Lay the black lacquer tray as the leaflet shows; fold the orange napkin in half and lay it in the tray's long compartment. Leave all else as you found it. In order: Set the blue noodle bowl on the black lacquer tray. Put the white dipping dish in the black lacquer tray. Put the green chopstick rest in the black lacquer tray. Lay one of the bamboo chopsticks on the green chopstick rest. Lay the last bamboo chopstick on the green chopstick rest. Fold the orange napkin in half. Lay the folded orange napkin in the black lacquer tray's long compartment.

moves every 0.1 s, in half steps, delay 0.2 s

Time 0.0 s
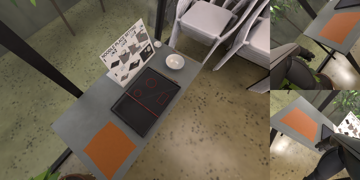C566 R520678199500600500441500581096t515488623i521606624m504606625e580681158 L447677154500600500559500419096t515512623i521394624m504394625e404635087

hold
B501499500
B502495502
B504490503
B506485505
B508481506
B510476508
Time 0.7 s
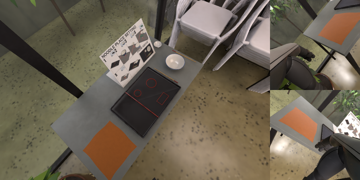C566 R520678200500600500441500581096t515488623i521606624m504606625e581681161 L448677155500600500559500420096t515512623i521394624m504394625e405635089

B512471509
B514467511
B515463512
B517460513
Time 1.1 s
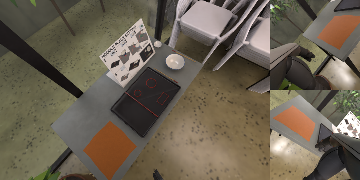C566 R523678210500600500439500579096t515488623i521606624m504606625e585681172 L452677163500600500561500421096t515512623i521394624m504394625e411635095

B519456514
B520452515
B522449517
B523446518
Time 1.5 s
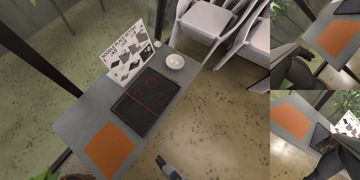C566 R528678226500600500436500577096t515488623i521606624m504606625e591681191 L458677176500600500564500423096t515512623i521394624m504394625e420635107

B524444518
B525441519
B527439520
B527437521
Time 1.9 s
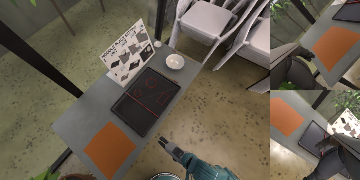C566 R533678249500600500432500573096t515488623i521606624m504606625e598681216 L466677195500600500568500427096t515512623i521394624m504394625e432635124

B528436521
B528435521
B528434521
B529434522
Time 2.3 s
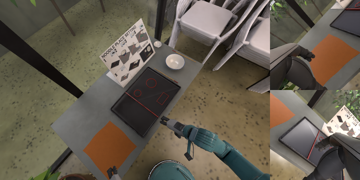C566 R538678275500600500427500568096t515488623i521606624m504606625e605681247 L474677217500600500573500432096t515512623i521394624m504394625e445635144

B529434522
B529434522
B528434521
B528435521
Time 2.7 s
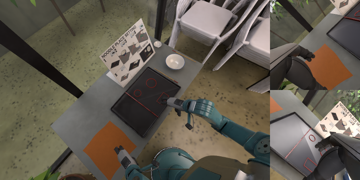C566 R540678304500600500423500563096t515488623i521606624m504606625e609681280 L481677242500600500577500437096t515512623i521394624m504394625e457635167

B527437521
B526439520
B525440519
B525442518
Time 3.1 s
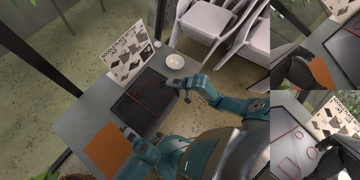C566 R541678332500600500419500558096t515488623i521606624m504606625e612681313 L487677266500600500581500442096t515512623i521394624m504394625e467635189

B524445518
B522448517
B521452516
B519455515
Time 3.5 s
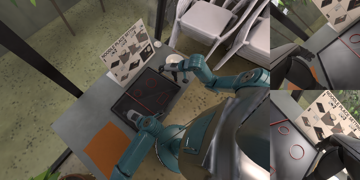C566 R541678357500600500415500553096t515488623i521606624m504606625e612681342 L490677288500600500585500447096t515512623i521394624m504394625e475635210

B518458514
B516462512
B514466511
B512470510
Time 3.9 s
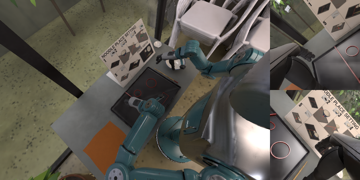C566 R539678376500600500413500549096t515488623i521606624m504606625e611681364 L491677305500600500587500451096t515512623i521394624m504394625e480635227

B511475508
B509479506
B507484505
B504489504
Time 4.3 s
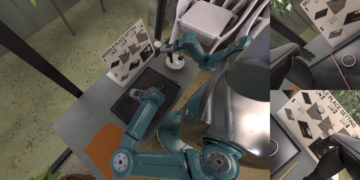C566 R538678389500600500411500546096t515488623i521606624m504606625e610681380 L492677316500600500589500454096t515512623i521394624m504394625e483635238

B502494502
hold
hold
R500504504496496491500t500501500i500499500m500499500
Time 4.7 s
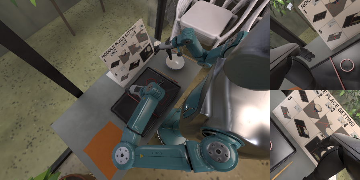C566 R537678394500600500411500545096t515488623i521606624m504606625e609681385 L492677321500600500589500455096t515512623i521394624m504394625e484635242

R500510509491490482500t500506501i500494501m500493500e483482533
R499516516486486471500t500511501i500489501m500488500e480466559
R499520521483482461500t500515501i500486501m500488500e475452571
R498522523482478455500t500513500i500488500m500488500e474438578
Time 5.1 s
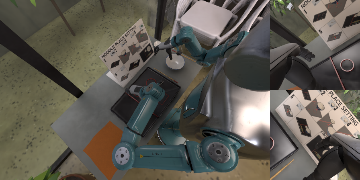C566 R537679394507600497410507542096t515490624i521603625m504604625e607679388 L492677321500600500589500455096t515512623i521394624m504394625e484635242

R500524522484478454500t500512500i500489500m500488500e474430578
R502524521486480453500t500512500i500489500m500488500e471430568
R501524520488482457500t500513500i500488500m500488500e465436551
R500518518491484464500t500511500i500488500m500488500e469450533
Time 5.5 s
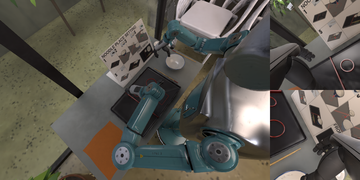C566 R538684399539591489412541526066t515506624i521587626m504588625e602667405 L492677321500600500589500455096t515512623i521394624m504394625e484635242

R502512513495488476500t500501500i500498500m500499500e477466520
R501506506496494488500t501511498i500492498m500496499e487484511
Rt500502500i500497500m500496500
Rt500503500m500495500
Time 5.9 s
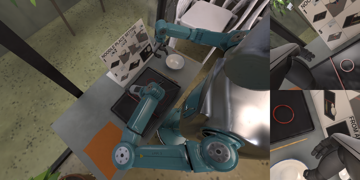C566 R540687402564576490425565512041t515519624i521574626m504575625e595656413 L492677321500600500589500455096t515512623i521394624m504394625e484635242

Rt500504500i500497500m500498500
R500502500t499500500i500501500m500499500
R502514499t500499500i500501500e509496505
R505528497e516490510
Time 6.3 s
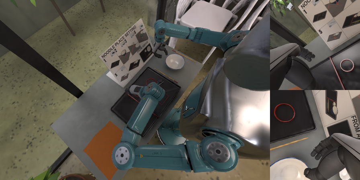C566 R540687403565575490426566512033t515523624i521570625m504572625e594655413 L492677321500600500589500455096t515512623i521394624m504394625e484635242

R508542498e522486513
R511552499e525486514
R514550497e524488513
R516540496
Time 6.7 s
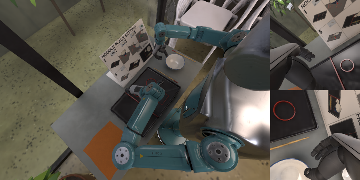C566 R541693402565575490426566512034t515522624i521571625m504571625e597653415 L492677321500600500589500455096t515512623i521394624m504394625e484635242

R519534497
R521532496
R519528497
R514522497
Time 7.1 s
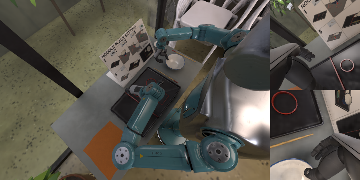C566 R544702402565575490425566512034t515522624i521571625m504571625e602653416 L492677321500600500589500455096t515512623i521394624m504394625e484635242

R508512498
R504506498
hold
Rt500502500i500497500m500497500
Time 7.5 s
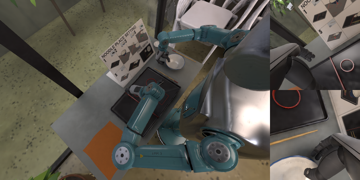C566 R547707401565575490425566512034t515522624i521571625m504571625e605654416 L492677321500600500589500455096t515512623i521394624m504394625e484635242

Rt500504500i500495500m500495500
Ri500495500m500495500
Rt500504500i500495500m500495500
Rt500503500i500495500m500495500
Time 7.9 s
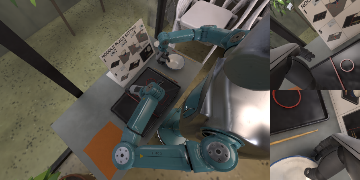C566 R547707401565576490425566512030t515524624i521569625m504569625e605654416 L492677321500600500589500455096t515512623i521394624m504394625e484635242

Rt500503500i500495500m500495500
Rt500503500i500495500m500495500
Rt500504500i500495500m500495500
Rt500504500i500495500m500495500
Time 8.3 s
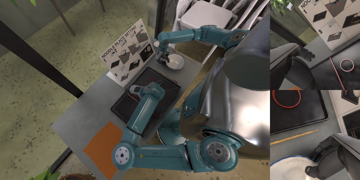C566 R547707401565576490425566512020t516528624i521563625m504563625e605654416 L492677321500600500589500455096t515512623i521394624m504394625e484635242

Rt499504500i500495500m500495500
Rt499504500i500494500m500495500
Rt500504500i500494500m500495500
Rt500504500m500495500
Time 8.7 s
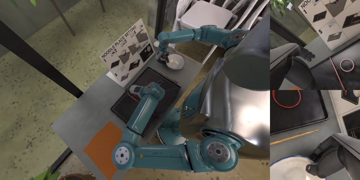C566 R547707401565576490425566512009t516532624i521557626m504557625e605654416 L492677321500600500589500455096t515512623i521394624m504394625e484635242

Rt500504500
R500498500t500503499i500497499m500499499
R500490500t501510497i499492497m500498498
R500482500t502516494i499488495m500495497
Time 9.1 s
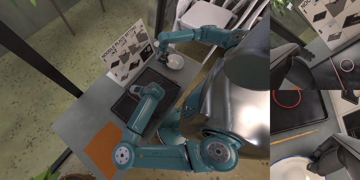C566 R547707401565576490425566512001t515535625i521552626m504551626e605654416 L492677321500600500589500455096t515512623i521394624m504394625e484635242

R498472501t502518493i499487494m500494497
R500464500t502518493i498486494m501493497
R500466500
R500474500
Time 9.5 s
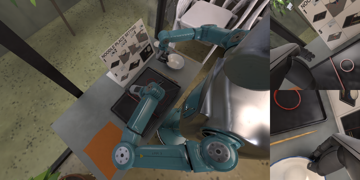C566 R547704401564576490425565512000t515537624i522550625m504551625e605653417 L492677321500600500589500455096t515512623i521394624m504394625e484635242

R500486500m500494497
hold
hold
R489496492499498498500 L496500487500504500500
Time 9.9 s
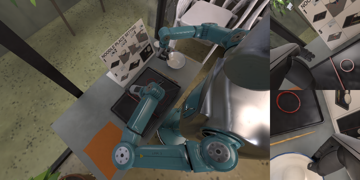C566 R547698401564576490425565512000t514537624i517551625m505550625e605651418 L492677321500600500589500455096t515512623i521394624m504394625e484635242

R479494479499494498500 L491502469500508500500
R463490465498488496500i503485493e454504492 L484504445500512500500
R450488453496484497500e437494491 L479506426500516500500
R438486443494480496500e422486487 L473506406500522500500
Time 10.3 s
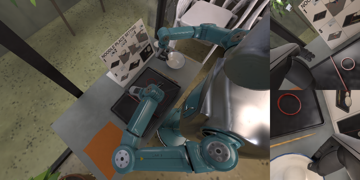C566 R545698400565576491425565510000t514537624i517551625m504550625e602652417 L491677318500600500588500452096t515512623i521394624m504394625e485634238

R430486436494478496500e412486479 L469506393500524500500
R425488434494476496500e407494466 L468508386500526500500
R423492435494476496500e408498454 L469508388499526498500
R425498434496476496500 L473506400499522498500
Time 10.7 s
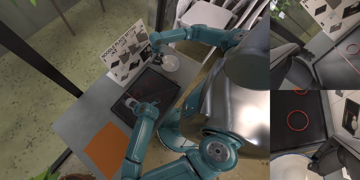C566 R533695388567574497426567497000t514537624i517551625m504550625e586650414 L486678298499600500580500439096t515512623i521394624m504394625e491629211

R426502432496476497500 L475504414502518499500
R429508428496478497500 L481502438502514499500
R435512427496480496500 L487502460500510500500
R445512434496482497500e436476438 L493502481
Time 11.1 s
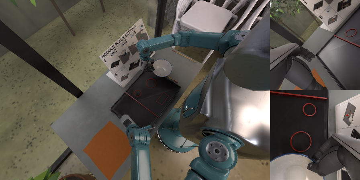C566 R517695374569572507430569481000t514537624i517551625m504550625e567649402 L480680277500600500568500427096t515512623i521394624m504394625e509619187

R454510443496484497500e447472446
R463508458497488499500e462480454
R477506471499492498500t502518493i502484494m500496498
R488500486500496500500
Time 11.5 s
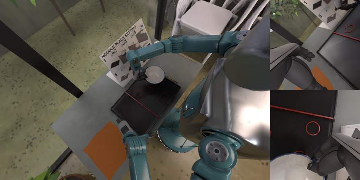C566 R504697360569571515435570470000t514537624i517551625m504550625e552645387 L479680271500600500565500424096t515512623i521394624m504394625e513617184

Ri501485494
Ri497492496 L500500500
Rt504519493i496498499m501493497
R501500497502500499500
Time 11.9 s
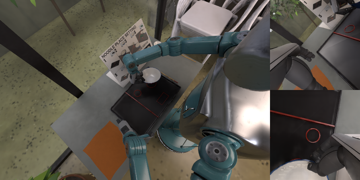C566 R501698356569571517437570467000t513537624i525545624m504551625e549644383 L479680271500600500565500424096t515512623i521394624m504394625e513617184

R503502492506500504500i497493496
R506506486513500509500i497489495
R508508485519500511500
R507506483519500511500
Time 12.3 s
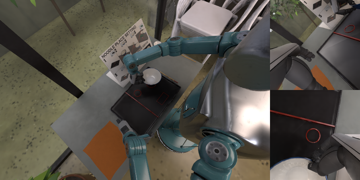C566 R501698355568571518436569468000t514538624i522550625m504552626e549644383 L479680271500600500565500424096t515512623i521394624m504394625e513617184

R507506483518500509500t504517493i499487494
R505506484517500507500
R504504489
hold
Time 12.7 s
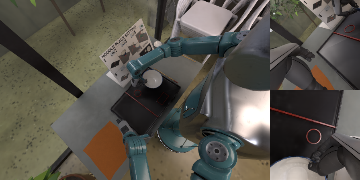C566 R503700352561574528430567477000t513538624i520550625m504551625e551646383 L479680271500600500565500424096t515512623i521394624m504394625e513617184

hold
Rt505519493i500488495
hold
R497500504496500496500
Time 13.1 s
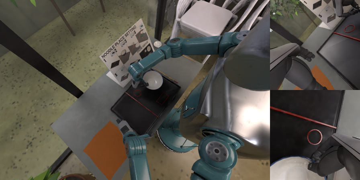C566 R503701351560574531428567480000t513537624i519550625m504550625e550646382 L479680271500600500565500424096t515512623i521394624m504394625e513617184

R497504508492500493500
R495506509490500489500
R495506509490500489500
R494506510490500489500
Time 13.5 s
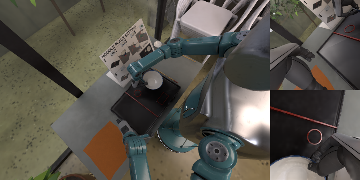C566 R503702352562573528430568477000t513537624i519550625m504551625e550646382 L479680271500600500565500424096t515512623i521394624m504394625e513617184

R495506509490500489500
R496502506
hold
hold
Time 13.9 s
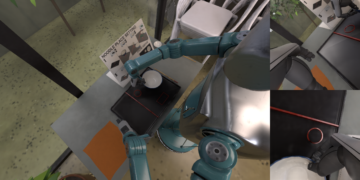C566 R502703354568570523436571472000t513537624i519550625m504551625e549646380 L479680271500600500565500424096t515512623i521394624m504394625e513617184

hold
R500504500499500498500
R501508497496500497500
R501510497
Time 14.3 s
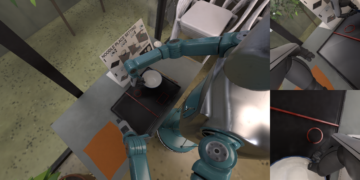C566 R502703354568570522436571472000t513537624i519550625m504551625e549646380 L479680271500600500565500424096t515512623i521394624m504394625e513617184

R500510500t506519493
R500506500
R502502499500500500500t505514495i500490496m500495497
Rt501505499i500497499m500498499
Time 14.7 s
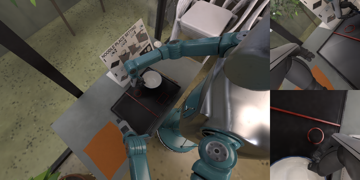C566 R502705354568570521436571470000t513537624i519550625m504551625e549646379 L479680271500600500565500424096t515512623i521394624m504394625e513617184

R500500500t500499500i500501500m500501500
Rt500499500i500502500m500502500
Rt500499500i500502500m500503500
Rt500498500i500503500m500503500
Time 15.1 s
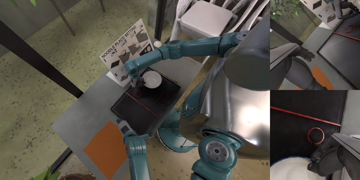C566 R502706354568570521436571470000t513536624i520551625m504551625e549647379 L479680271500600500565500424096t515512623i521394624m504394625e513617184

Rt501495500i499507500m500507500
Rt501489500i500514500m500513500
Rt502492500i501512500
Rt501497500
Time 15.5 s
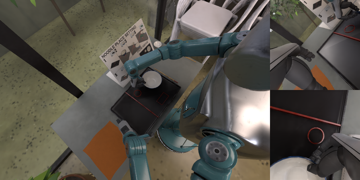C566 R502706354568570521436571470006t513533624i519554625m504555625e549647379 L479680271500600500565500424096t515512623i521394624m504394625e513617184

Rt501501500
Ri501501500
hold
hold
R492488497
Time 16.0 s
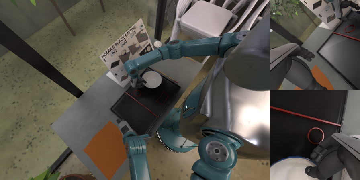C566 R502706354568570521436571470024t515527624i521566625m504566625e549647379 L479680271500600500565500424096t515512623i521394624m504394625e513617184

R482474495
R474460493
R474448493t500497500i500503500m501503500e478460487
R487432504499504503500t500491500i500509500m501509500e489460514
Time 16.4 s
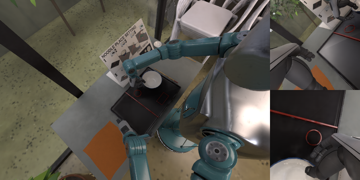C566 R500702353568570521436571470024t515527624i521566625m504566625e548645378 L479680271500600500565500424096t515512623i521394624m504394625e513617184

R505424524498510505500t500486500i500514500m500514500e510470551
R529438559496520511500t500483500i500517500m500517500e542480598
R549458590497532517500t500482500i500517500m500518500e574494626
R562472603496538520500t500482500i500517500m500518500e597504624
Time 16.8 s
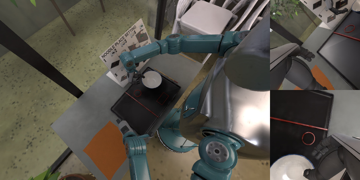C566 R498688356567572517433569473045t515517624i521577625m504577625e546637381 L479680271500600500565500424096t515512623i521394624m504394625e513616184

R564476607496538520500t500487500i500512500
R563478605498538519500i500507500
R565482604501540520500
R565482604504540521500m500501500
